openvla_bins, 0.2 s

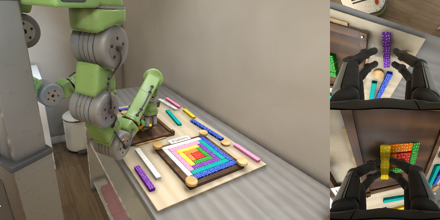R -90 73 1102, -17 78 60, -48 -59 64, 16, tips 18 -15 146, 18 17 146, -18 15 146, -18 -17 146. L -295 -4 1245, -5 91 42, -70 -33 63, 33, tips 18 25 146, 18 -24 146, -18 -25 147, -18 25 146. Base. Camera 594, 5 -91 -42

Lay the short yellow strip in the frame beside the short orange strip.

128 129 128 128 128 128 3 128 128 128 128 128 128 128 128 128 128 128 128 126 135 133 129 126 126 67 128 128 128 128 128 128 128 128 128 128 128 128 128 128 128
